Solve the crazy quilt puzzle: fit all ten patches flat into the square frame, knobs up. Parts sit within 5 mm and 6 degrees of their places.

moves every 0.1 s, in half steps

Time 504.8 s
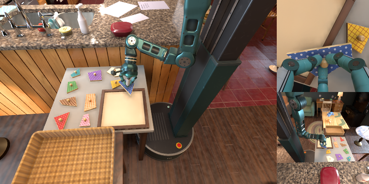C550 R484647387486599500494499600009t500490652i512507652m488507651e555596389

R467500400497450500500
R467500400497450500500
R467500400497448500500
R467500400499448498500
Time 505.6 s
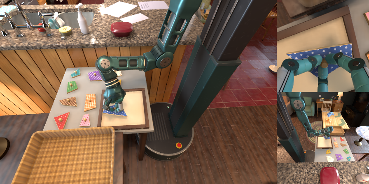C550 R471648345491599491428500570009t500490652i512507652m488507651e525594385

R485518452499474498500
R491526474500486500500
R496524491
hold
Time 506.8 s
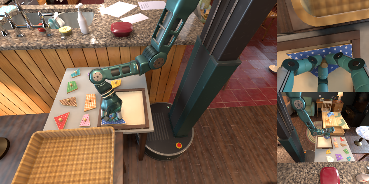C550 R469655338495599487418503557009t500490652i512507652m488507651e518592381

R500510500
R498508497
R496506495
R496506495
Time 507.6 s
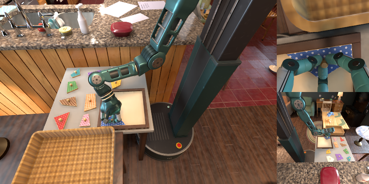C550 R468658337495599487418503557009t500490652i512507652m488507651e516591380

hold
Rt500508496i490494494m510495494
Rt500499500i499500500m501500500
Ri501500500m499500500
Rt500499500i501501500m499501500
Rt500498500i502501500m499501500
Rt500497500i502501500m498501500
Rt500492500i504503500m495503500
Rt500494500i503502500m493504501
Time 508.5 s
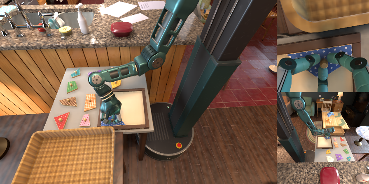C550 R468658336495599487418503557017t500484652i516509652m485508651e516591380

Ri502501500m493504501
Rm493504502
R498490501t500496500i502501500m491505502
R498472501m491505502
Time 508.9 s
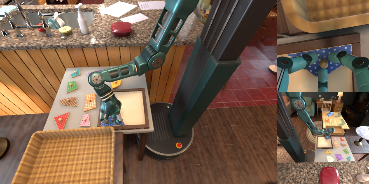C550 R468657336495599487418503557027t500480652i518510652m479512652e516591380

R484458502500504500500i502501500m498501500
R461452501498512501500m503498500
R437456502497518502500m505497499
R417462502497522502500m504498500
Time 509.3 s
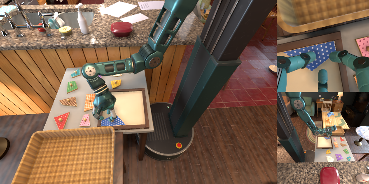C550 R460647337493599486423503563031t500476652i520511652m478513653e512590380

R407460501498526504500
R406450504498526504500
R411444503498524504500
R412442502496524505500
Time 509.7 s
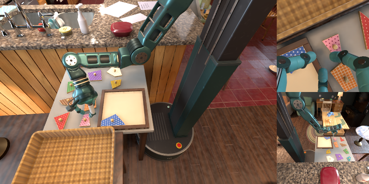C550 R439637337488598487436503577030t500476652i520511652m480512653e498582378

R412442502496526505500
R412444502499526506500
R411444501499524506500
R412444502496524505500
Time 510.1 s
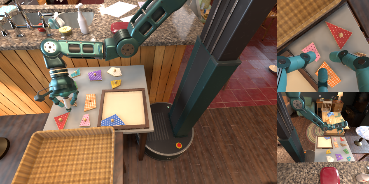C550 R420624338482598488452502588030t500476652i520511652m480512653e485572377

R420446502498522504500
R430454502499520506500
R442462503499516506500
R456470500500512503500
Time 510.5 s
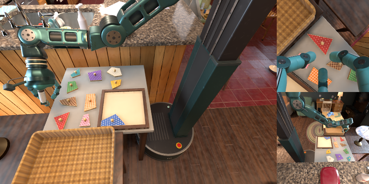C550 R405615338478597490465502594030t500476652i520511652m480512653e475559376

R470480500500508503500
R488492501500504503500
hold
R500500500
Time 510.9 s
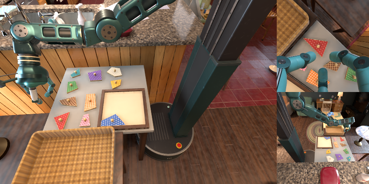C550 R400611338476597491469502595030t500476652i520511652m480512653e473556375

hold
hold
R500504500
R500512500e500512500
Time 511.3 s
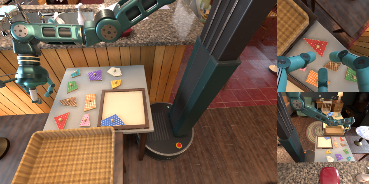C550 R400612338476597490469502595030t500476652i520511652m480512653e472556375

R500524500e500528500
R500538500e500540500
R500548500e500542500
R500552500e500540500
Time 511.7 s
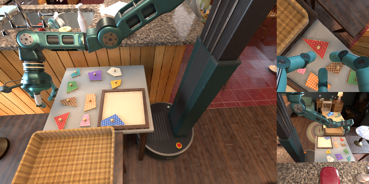C550 R400620338476597490469502595030t500476652i520511652m480512653e472563375

R500546500e500540500
R500540500e500540500
R500540500e500540500
R500540500e500540500
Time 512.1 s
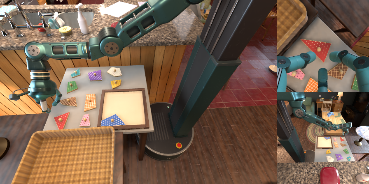C550 R400630338476597490469502595030t500476652i520511652m480512653e472572375

R500538500e500540500
R500538500e500540500
R500540500e500540500
R500538500e500540500
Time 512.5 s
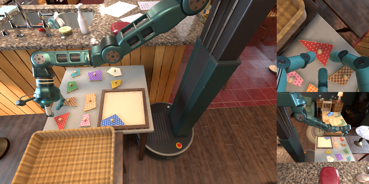C550 R400639338476597490469502595030t500476652i520511652m480512653e472581375

R500538500e500540500
R500538500e500540500
R500532500e500542500
R500520500e500534500
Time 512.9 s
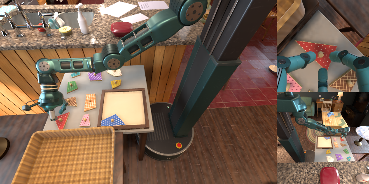C550 R400647338476597490469502595030t500476652i520511652m480512653e472590375

hold
hold
hold
R501502502
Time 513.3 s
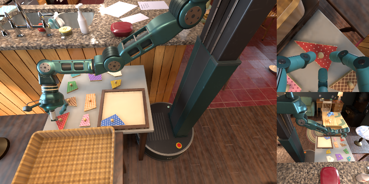C550 R400648338476597490469502595030t500476652i520511652m480512653e472592375

hold
R500504500
R500516500
R500528500
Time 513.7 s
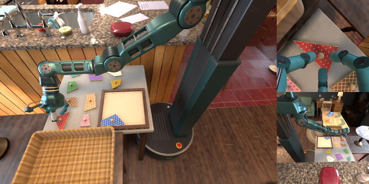C550 R400649338476597490469502595030t500476652i520511652m480512653e472592375

R500536500
R500538500t500503500i497498500m503498500
R500532500t500505500i496498500m505497500
R500526500t500505500i496498500
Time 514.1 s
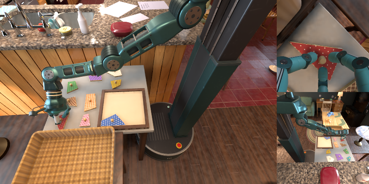C550 R400658338476597491469502595023t500480652i517510652m483510653e472591375

R500520500t500505500i496498500m505497500
R500514500t500505500i496498500m505497500
Rt500505500i496498500m505497500
Rt500505500i496497500m504497500
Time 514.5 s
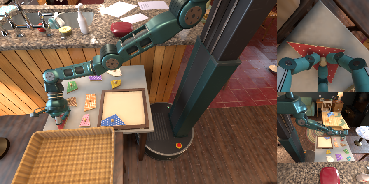C550 R400660338476597490469502595013t500485653i514508653m488507653e471589375

R500502500t500500499i498499500m500500499
Rt500506496i492495495m508495495
Rt500513493i485491490m516491490
Rt500517492i480489487m520488487
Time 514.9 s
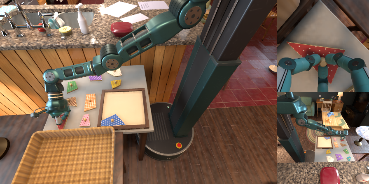C550 R400660338476597491469502595010t500486652i512507652m489506652e471589375

R500498500
R500492500e502494499
R500480500t500515492e502482499
R500466500e502466499
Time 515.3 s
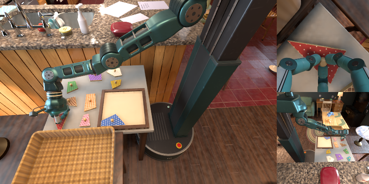C550 R400657338476597490469502595009t500487652i512507652m490506652e471587375

R501456502e502460499
R501448502e504462499
R500450500e503464500
R500456500e502464499
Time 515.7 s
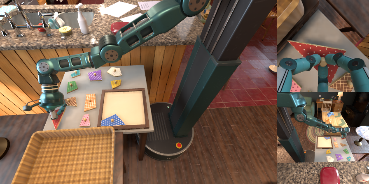C550 R400646338476597490469502595009t500487652i512507652m490506652e471579375

R500460500e502464499
R500464500e502460499
R502464499e499460498
R500460500e500460497
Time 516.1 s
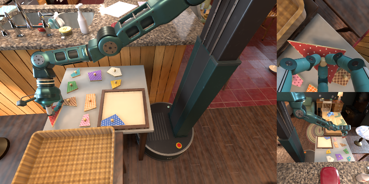C550 R400639338476597491469502595009t500487652i512507652m490506652e471570375

R500458500e502462499
R500462500e500460500
R500462500e500460500
R500462500e500460500
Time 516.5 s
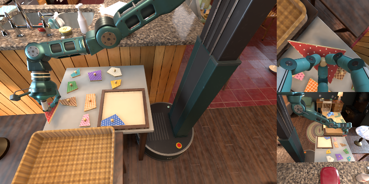C550 R400629338476597490469502595009t500487652i512507652m490506652e471562375

R500464500e499458498
R500472500e496454498
R500484500e496468498
Re499490498
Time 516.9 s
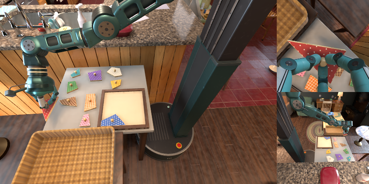C550 R400624338476597491469502595009t500487652i512507652m490506652e471553375

hold
hold
hold
hold
R518494507500486500500
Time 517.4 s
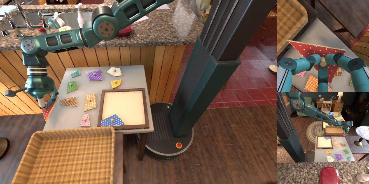C550 R400624338476597491469502595009t500487652i512507652m490506652e471553375

R535492511502472499500m518489488
R550496518502460499500
R559496519500448500500
R565500522499440506500
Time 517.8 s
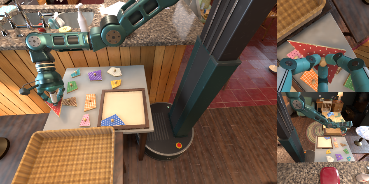C550 R408623341479597486448501585009t500487652i512507652m490506652e476562378

R567504520501438514500
R559508519501446532500
R548508515500456547500
R545508511502460553500
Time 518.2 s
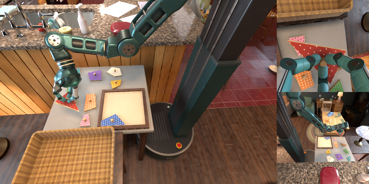C550 R422624345465590474417483553009t500487652i512507652m490506652e491578382

R545508511506460555500t500516491m518488488
R548510515513456552500m518488488
R551512515520452547500m518488489
R549512513526450543500m518488489
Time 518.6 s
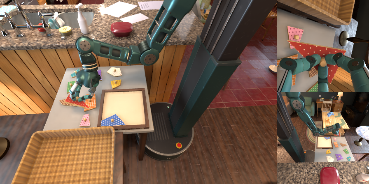C550 R432625348443574465418447521009t500487652i512507652m490506652e512591385

R549514513530448538500m518488489
R549516513535448531500m518488488
R548518515539448526500m518488488
R545520511543446521500m518488488
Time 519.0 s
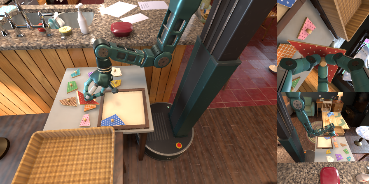C550 R443628351440569459435428474009t500487652i512507652m490506652e527595387

R542522509545446514500m518488488
R536522508546446508500m518488488
R532522506547446503500m518488488
R527524503545446497500m518488488
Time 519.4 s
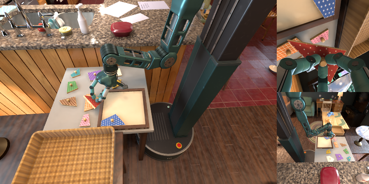C550 R451634353451579462462442428009t500487652i512507652m490506652e531596387

R523524501544446492500m518488488
R517524500544446485500m518488488
R513524498545446480500i482489488m518488488
R509524496543448474500i482489488m518488488
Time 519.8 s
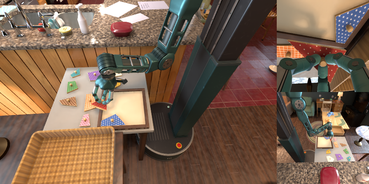C550 R456639354471592472489468406009t500487652i512507652m490506652e526595382

R506524495541452468500i482489488m518488488
R502520493539458462500i482489488m518488488
R500518493536464458500i482489488m518488488
R501524494528466464500i482489488m518488488
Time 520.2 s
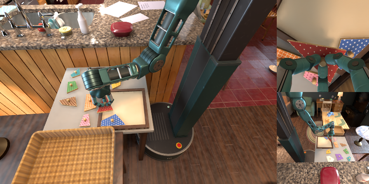C550 R458644353502600497519497402009t500487652i512507652m490506652e513589372

R502532496518468474500i482489488m518488487
R500538497511478487500i482489488m518488487
R500536500505488496500i482489488m518488487
R500522500500496500500i482489488m518488488
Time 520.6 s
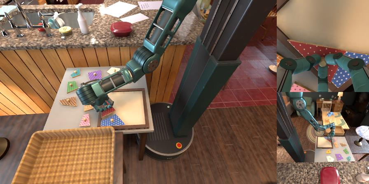C550 R458652353518597513540505408009t500487652i512507652m490506652e508585367

R500508500i482489488m517488488
Ri482489488m517488488
R500500500i482489488m517488488
Ri482489488m517488488
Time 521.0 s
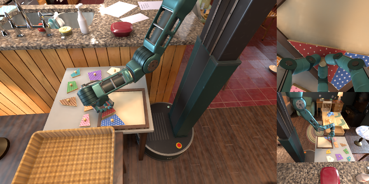C550 R458653353518598513540505408009t500487652i512507652m490506652e508585367

R500500500497498502500i482489488m517487488
R500504500495498504500i482489488m517487488
R500506500495500504500i482489488m517487488
R500508500498500501500i482489488m517487488
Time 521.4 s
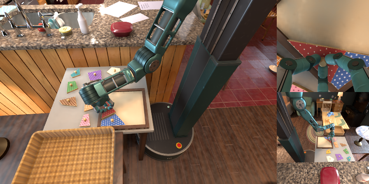C550 R458654353515598510540503408009t500487652i512507652m490506652e510586368

R501510502i482489488m517487488
R500510500i482489488m517487488
R498508497i482489488m517487487
R498506494i482489488m517487487
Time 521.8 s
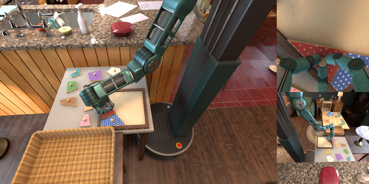C550 R458656353516598510540503409009t500487652i512507652m490506652e509586368

R498506494i482489488m517487487
R496504495i482489488m517487488
R496502495i482489488m517487488
Ri482489488m517487488
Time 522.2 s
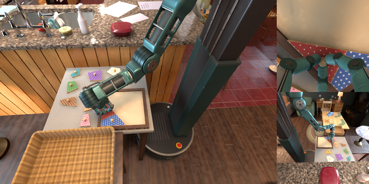C550 R457657352516598510540503409009t500487652i512507652m490506652e508585367

Ri482489488m517487488
Ri482489488m517487488
Ri482489488m517487488
Ri482489488m517487488
R500502500t500513493i485490490m515489490
Rt500506497i493496496m506495496
Rt500499500i501500500m499500500
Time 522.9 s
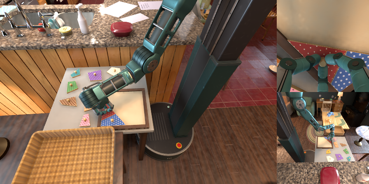C550 R457658352516598510540503409011t500486652i512507652m489506652e508585366

Rt500499500
Rt500499500i501501500m499501500
Rt500498500i502501500m498501500
Rt500496500i504502500m496502500
Rt500495500i504502500m495503500
Rt500497500
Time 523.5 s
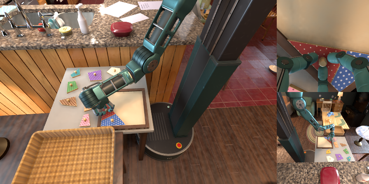C550 R457658352516598510540503409021t500480652i517510652m485509652e508585366

Rm496502500
R500498500t500499500i501501500m496503501
R500486500t500497500i503501500m494503501
R499468498m496502500
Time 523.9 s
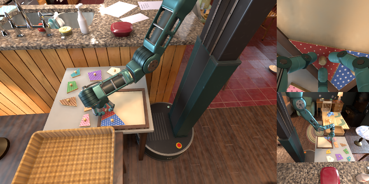C550 R457656352516598510540503409026t500479652i518511652m481511652e508585367

R485458493498504504500m499501500
R471456487494510509500
R452462478491516512500
R440474472491522514500
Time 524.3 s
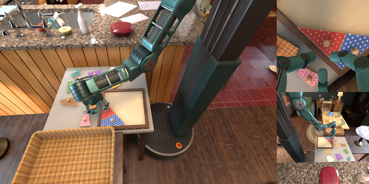C550 R451647348510599505534501406030t500477652i520512652m479512652e505583366

R436466470492524516500
R439452471492522516500
R447448475493518515500
R455452479495516514500
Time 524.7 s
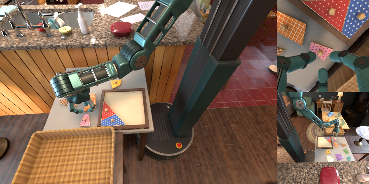C550 R436637341497600498516499401030t500477652i520512652m480512652e497576361

R465462483495514511500
R473472487496510508500
R484484492499506506500
hold
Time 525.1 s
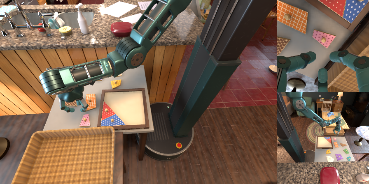C550 R431632339492600497510498400030t500477652i520512652m480512652e493572359

hold
R500500500
hold
R498508501
R500524500e501518502
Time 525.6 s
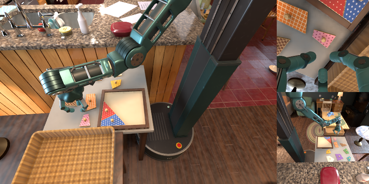C550 R431632339492600497510498401030t500477652i520512652m480512652e493572359

R500538500e501536502
R500548500e500544500
R500548500e500542500
R500542500e501542502
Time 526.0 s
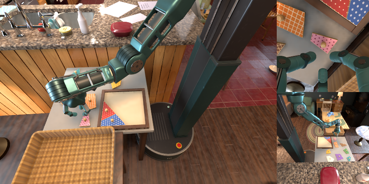C550 R431642339492600497510498400030t500477652i520512652m480512652e493580359

R500536500e501542502
R500526500e501540502
hold
hold
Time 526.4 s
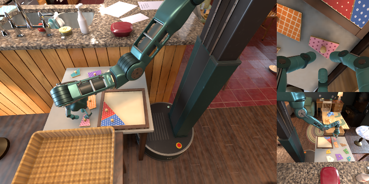C550 R431648339492600497510498401030t500477652i520512652m480512652e493588359

hold
hold
hold
R500514500
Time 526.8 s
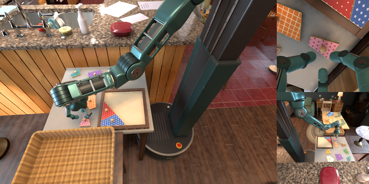C550 R431648339492600497510498401030t500477652i520512652m480512652e493588359

R500528500499500498500
R500536500
R501538502t500503500i498499500m502499500
R501536502t500505500i496498500m504498500
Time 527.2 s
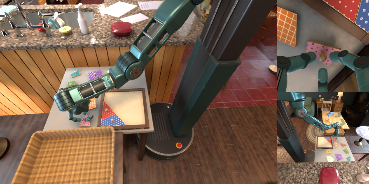C550 R431656339493600496510497401028t500478652i519511652m480511652e492587359

R500528500498498501500t500505500m504498500
R499520498t500505500i496498500m504497500
R500514500t500505500i496498500m504497500
Rt500505500i496498500m504497500
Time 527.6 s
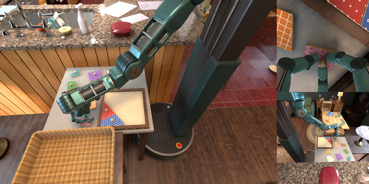C550 R431660339492600496511496401016t500485652i515509652m485509653e491586358

Rt500505500i496498500m505497500
Rt500505500i496498500m505497500
Rt500501500i499500500m501499500
Rt500506497i492495496m508495495
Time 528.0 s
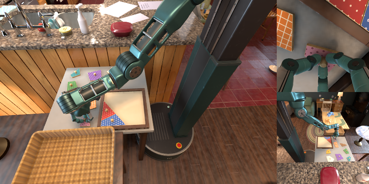C550 R431660339492600496511496401012t500487653i513508653m487507654e491586358

Rt500512493i484491490m516491489
R500498500t500516490i480488486m521488485
R500480500t500515491m520489487
R502462503500498500500
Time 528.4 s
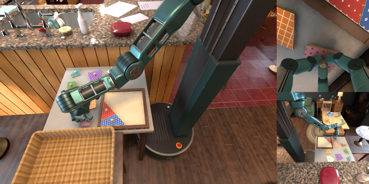C550 R431657339492600495511496401009t500489652i512507652m489507652e492587359

R509450513500488500500i481489488
R520446530500476500500
R534460550500458500500
R547480567500442500500
